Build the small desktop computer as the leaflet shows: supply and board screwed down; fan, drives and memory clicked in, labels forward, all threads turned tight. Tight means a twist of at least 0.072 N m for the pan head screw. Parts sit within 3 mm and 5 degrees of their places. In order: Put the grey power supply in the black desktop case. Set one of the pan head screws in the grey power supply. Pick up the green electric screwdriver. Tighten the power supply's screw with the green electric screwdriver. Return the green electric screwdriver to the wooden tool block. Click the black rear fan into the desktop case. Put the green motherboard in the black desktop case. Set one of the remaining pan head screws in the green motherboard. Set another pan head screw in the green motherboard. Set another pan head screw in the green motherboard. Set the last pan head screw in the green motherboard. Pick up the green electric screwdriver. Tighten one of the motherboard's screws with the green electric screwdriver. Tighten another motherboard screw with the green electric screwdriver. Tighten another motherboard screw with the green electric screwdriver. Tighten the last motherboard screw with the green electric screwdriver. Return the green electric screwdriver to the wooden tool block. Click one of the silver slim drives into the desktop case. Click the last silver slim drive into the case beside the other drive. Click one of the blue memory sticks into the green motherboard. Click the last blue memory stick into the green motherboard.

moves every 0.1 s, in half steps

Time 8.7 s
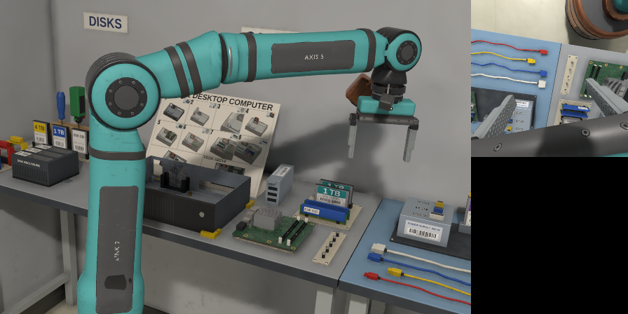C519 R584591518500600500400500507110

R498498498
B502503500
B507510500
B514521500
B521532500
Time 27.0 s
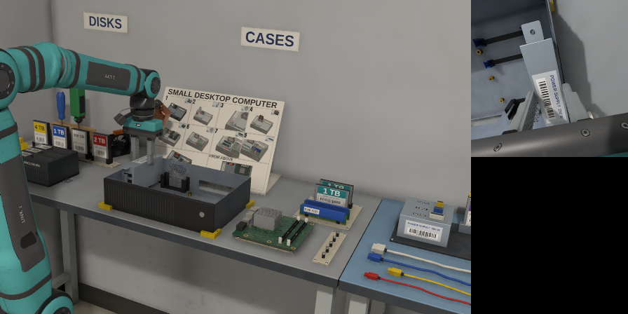C519 R440635618500600498410501543041

hold
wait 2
R500494500502500500500
R500494500504500500500
R500494500506500498500
R500494498506500498500
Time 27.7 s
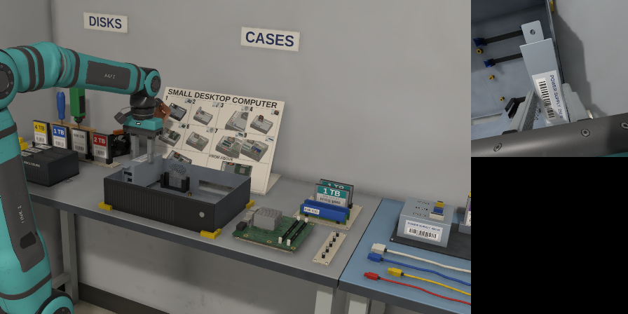C519 R440634618500600500410500543041

R498500498
R498504498
R498510498
R500510498
R498506498
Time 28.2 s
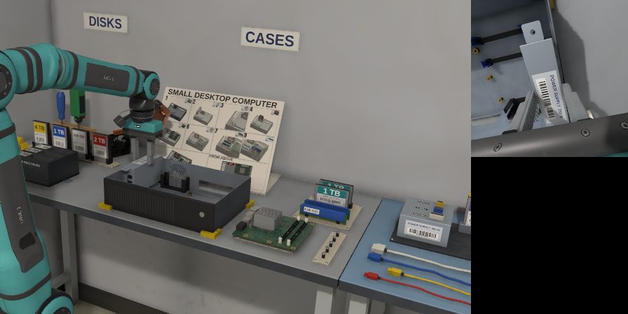C519 R440636618501600502410500543041

hold
hold
hold
R500498498500500500510
R500498498500500500507
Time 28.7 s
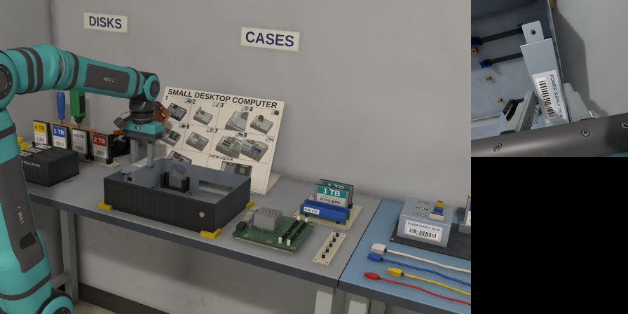C519 R440637618501600502410500543049

hold
hold
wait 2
R498478498
R502458496
R517444483500502500500
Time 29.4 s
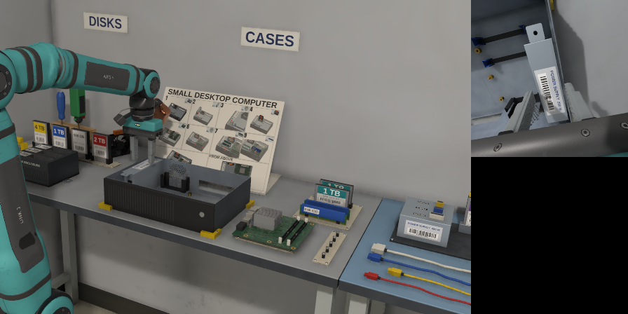C519 R441634618500600502410500543048

R541448467500504500470
R577466440500510500500
R609482417500516500500
R631498398500526498500
R642508389498534498500
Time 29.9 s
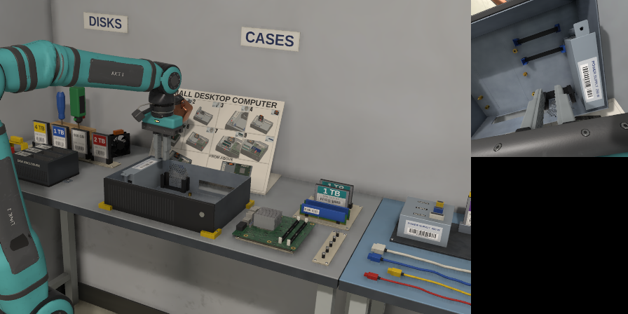C519 R459629605500600502415499552018

R646512388498540498500
R648514386498542500500
R648514386498542498500
R648514384498544498500
R648514384496544498500
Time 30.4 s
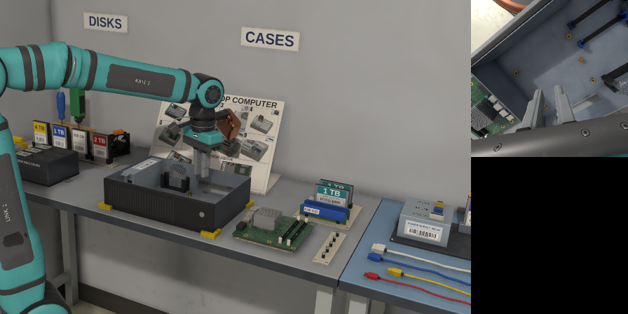C519 R489632582500600502434499575018

R650514384496544498500
R650516386496544500500
R648514386496544500500
R648516386498544500500
R648514386498542498500
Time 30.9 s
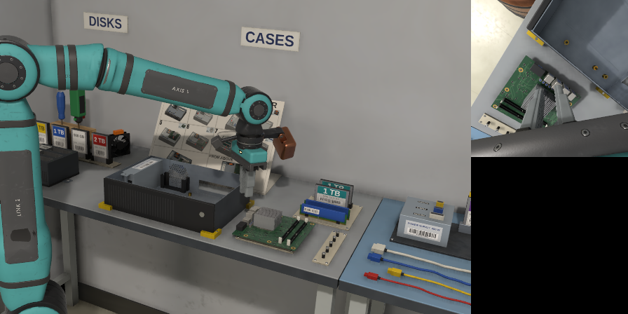C519 R519635560500600500460499592018

R648514386498542498500
R646516386496542498500
R646518386496540500500
R644524387498534500500
R635538395498526500500
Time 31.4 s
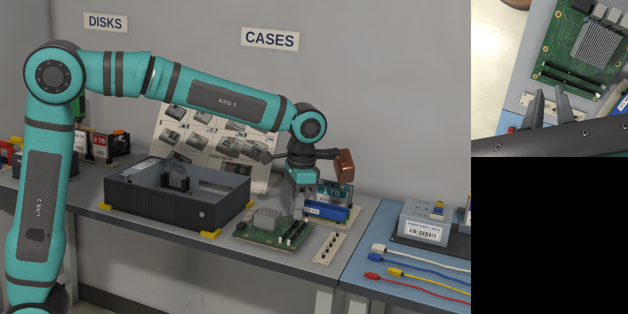C519 R549639537499600500486500599018

R620550408498518498500
R588558433
R554556458
R524540480
hold
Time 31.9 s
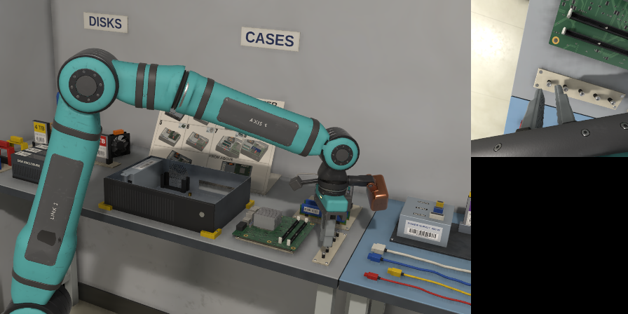C519 R563649526500600499492501600018

hold
R500500498500500500500
hold
hold
R498512500
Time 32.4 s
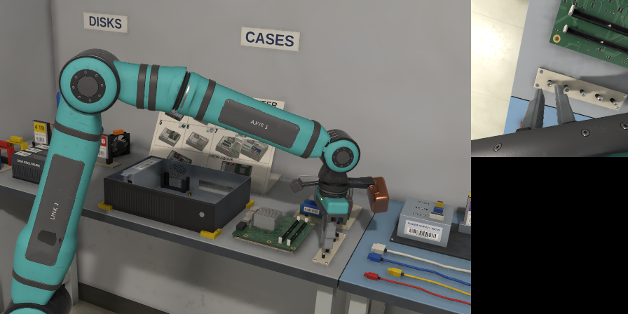C519 R564650526500600499492501600018

R496524500502502500500
R496534500
R496532500
R496520500
hold
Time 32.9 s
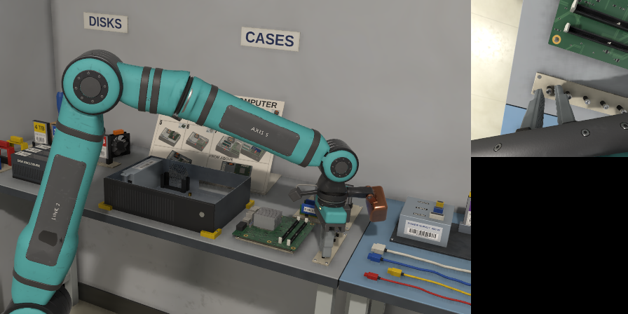C519 R563656526499600500493500600018

hold
R498498498500500498482
hold
hold
hold
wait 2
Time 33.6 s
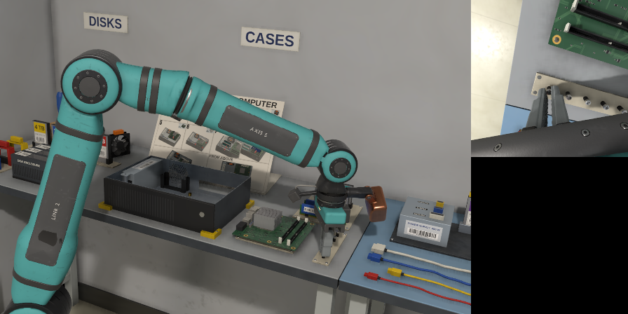C519 R563656526500600500493500600008

R498476498
R496452500
R488424505
R471410514
R435412535
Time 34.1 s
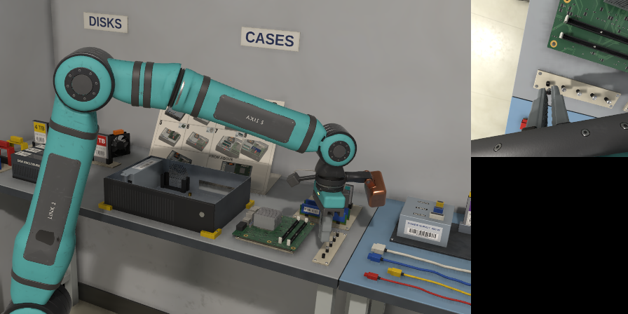C519 R561645528500600500493500600008

R399424554
R368444571
R349462582
R342474585
R340480585
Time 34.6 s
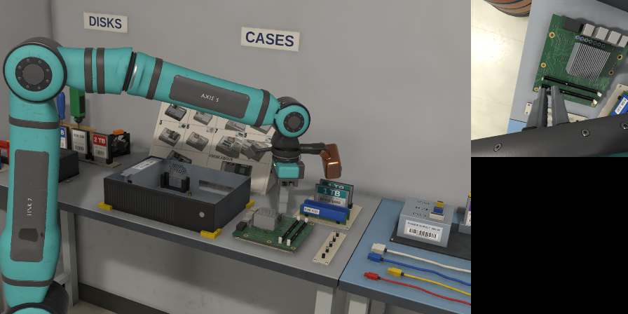C519 R534635543501600499493501600008

R340482585
R338484585
R338484587
R338484587
R338484587
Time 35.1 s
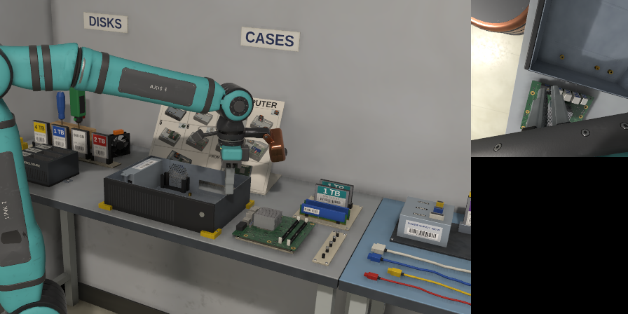C519 R502632560501600499493501600008

R340484587
R338484589
R340482589502498502500
R340482587
R345484584
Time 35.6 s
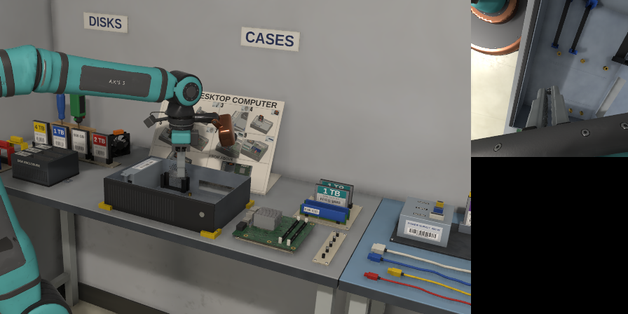C519 R469629578501600499492501600008

R349484582
R351486582
R357490581
R361498577
R387510561
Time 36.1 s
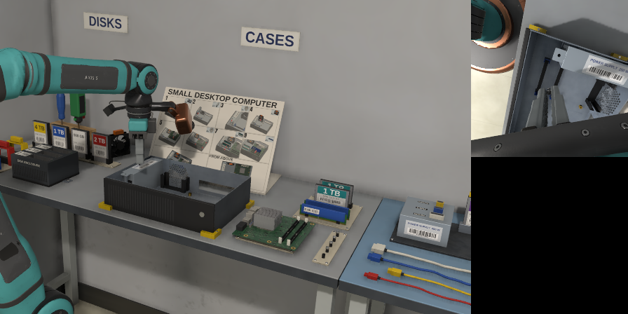C519 R440627594501600499492501600008

R416524545
R452526526
R477518512500500502500
R494506503
hold
